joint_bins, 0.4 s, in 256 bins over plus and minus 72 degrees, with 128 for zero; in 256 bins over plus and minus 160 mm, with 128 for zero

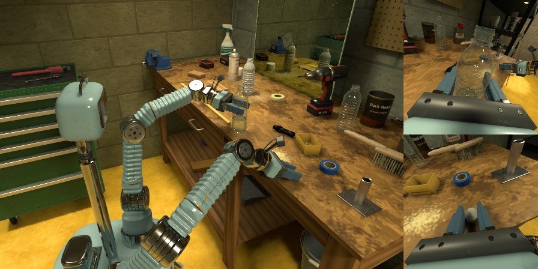R joints 3 24 54 68 -73 62 -139, 643 -98 922, 87 6 -48, 6 -100 0, 30. L joints 85 -14 68 74 61 58 115, 551 223 1016, 82 -55 -18, -56 -83 0, 59. Torso joints 157. Camera 269 -759 1469, 9 86 -50, 99 -11 -1

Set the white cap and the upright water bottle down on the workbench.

128 128 128 129 128 128 128 55 128 128 128 129 128 127 127 156 128
